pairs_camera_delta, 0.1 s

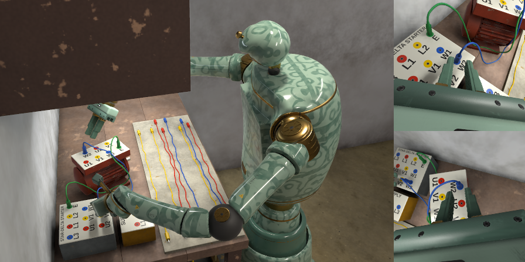R -381 9 1423, -45 89 5, -71 -39 58, 22. L -304 225 1269, -49 14 86, 77 -39 50, 22. Base. Camera 1020, 0 -83 -56

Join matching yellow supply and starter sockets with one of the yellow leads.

R: position x=+14 y=-34 z=+1 rotation rx=+5.1 ry=-1.3 rz=-2.8 grip=+1 | L: position x=+13 y=-7 z=-19 rotation rx=-5.9 ry=+2.7 rz=+0.2 | base forward=+0 left=+0 turn_left=+0.0
